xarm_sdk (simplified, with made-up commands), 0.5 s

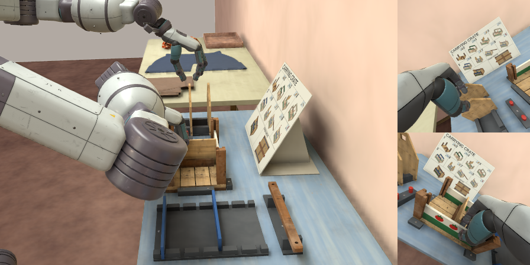R 615 96 83, 5 0 -100, 97 -23 5, 5, tips 22 45 153, 29 70 155, 6 70 154. L 774 412 208, 6 -1 -100, -96 26 -6, 22, tips 22 -37 153, 29 -79 155, 5 -79 154. Base. Camera 353 -1053 623, 27 88 -38, 95 -30 -3
right.set_servo_cartesian([615.5, 96.3, 83.0, 177.1, -0.6, 76.6])
right.set_gripper_position(37)
right.move_thumb(21.6, 44.7, 153.0)
right.move_index(29.3, 70.4, 154.6)
right.move_middle(5.7, 70.2, 154.5)
left.set_servo_cartesian([773.6, 412.4, 207.6, -176.4, 0.1, -105.3])
left.set_gripper_position(156)
left.move_thumb(21.6, -36.7, 152.9)
left.move_index(29.5, -78.7, 154.7)
left.move_middle(5.3, -79.3, 154.1)
base.move(0.0, 0.0, 0.0)

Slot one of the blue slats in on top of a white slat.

right.set_servo_cartesian([614.2, 92.9, 119.4, 177.1, -0.6, 76.6])
right.set_gripper_position(147)
right.move_thumb(21.5, 37.5, 153.0)
right.move_index(29.3, 78.8, 154.7)
right.move_middle(5.7, 77.8, 154.5)
left.set_servo_cartesian([773.7, 412.5, 207.5, -176.4, 0.1, -105.3])
left.move_thumb(21.7, -37.1, 152.9)
left.move_index(29.5, -78.5, 154.7)
left.move_middle(5.4, -78.6, 154.1)
